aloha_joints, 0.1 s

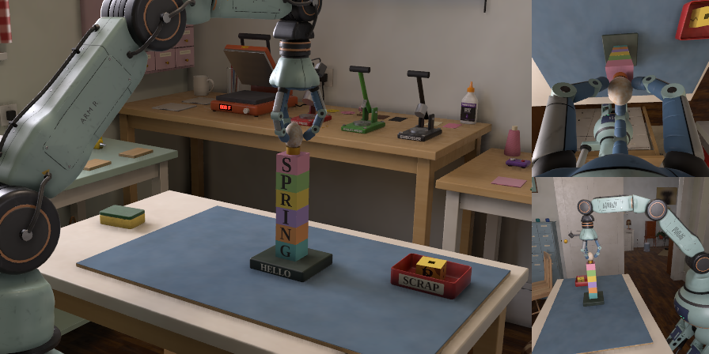R joints 14 29 56 2 87 112, 561 -138 291, 0 0 -100, -60 -80 0, 38, tips 0 -27 145, 23 14 145, -24 14 146. Torso joints 266. Base. Camera -663 -801 586, 83 49 -27, 51 -86 1
[0.252, 0.513, 0.975, 0.041, 1.513, 1.957, 0.27, 0.000, -0.027, 0.145, 0.023, 0.014, 0.145, -0.024, 0.014, 0.146, 0.266, 0.000, 0.000, 0.000]

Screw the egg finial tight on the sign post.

[0.251, 0.514, 0.972, 0.040, 1.516, 1.503, 0.30, 0.000, -0.029, 0.146, 0.025, 0.015, 0.146, -0.025, 0.015, 0.146, 0.266, 0.000, 0.000, 0.000]
